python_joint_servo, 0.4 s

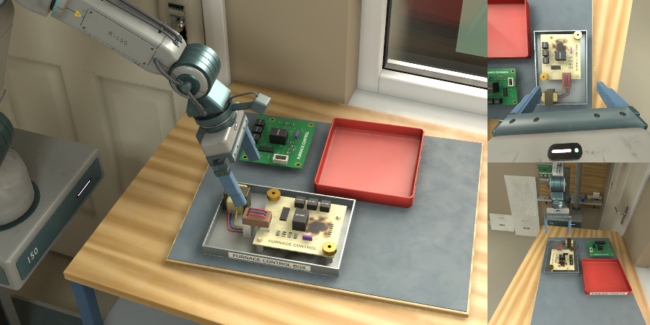R joints -15 14 -8 107 1 40 -4, 575 70 163, 33 3 -94, 18 -98 3, 110. Torso joints 512. Base. Camera 1000 -872 1122, -31 68 -67, 93 37 -5
arm.servo_j([-0.265, 0.240, -0.141, 1.872, 0.025, 0.697, -0.064])
arm.gripper.move(0.110)
torso.move(0.512)
base.move(0.000, 0.000, 0.000)

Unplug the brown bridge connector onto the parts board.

arm.servo_j([-0.318, 0.272, -0.188, 1.855, 0.064, 0.688, -0.019])
